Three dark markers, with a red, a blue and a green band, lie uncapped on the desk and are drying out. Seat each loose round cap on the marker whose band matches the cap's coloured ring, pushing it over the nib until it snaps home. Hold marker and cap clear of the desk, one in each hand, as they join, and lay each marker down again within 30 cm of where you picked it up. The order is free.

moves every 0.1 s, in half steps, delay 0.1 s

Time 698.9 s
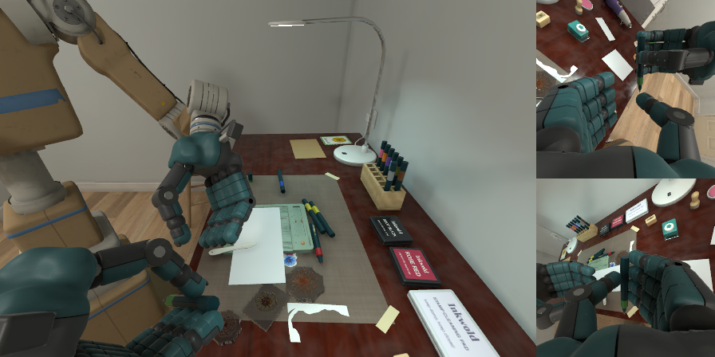C531 R473572291572557541501558418010t500479679i543516684m514516684r486516684l457516684e353532305 L471574327504564423427449454038t500533680i543470683m514470683r486470683l457470683e426561442

R494496501502502502500 L515528617526504487500
R494496501507506503500 L515528619530504488500
R493494504516512509500 L515526619531504490500
R493496504527522515500 L518524621533502490500
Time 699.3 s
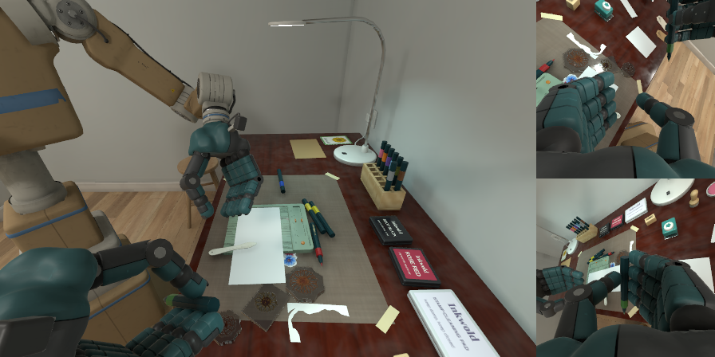C531 R473572291572556541499560420010t500479679i543516684m514516684r486516684l457516684e353532305 L475580353508577437421466449038t500533680i543470683m514470683r486470683l457470683e429551464

R494494501539530521500 L518522621533500491500
R494496501546536526500 L518520621535500491500
R494494501548540527500 L515520619535500493500
R495496503551540529500 L513520620534498495500
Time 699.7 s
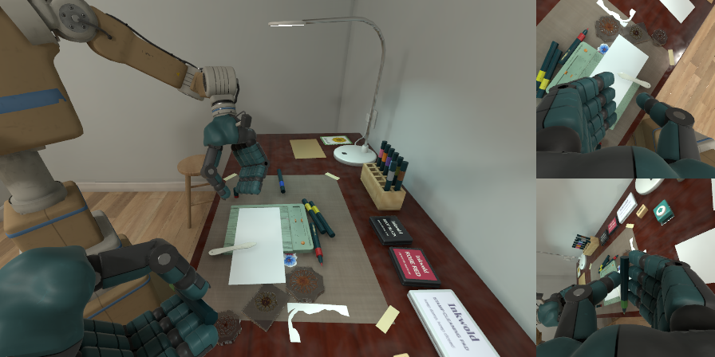C531 R473572291572556541473577442010t500479679i543516684m514516684r486516684l457516684e353532304 L479586380514589457419485443038t500533680i543470683m514470683r486470683l457470683e430537481

R495496503552540528500 L512520622532496498500
R494494501552542528500 L511522620533496500500
R494496501551540529500 L507524619531494502500
R495496503551540529500 L503528618529490504500
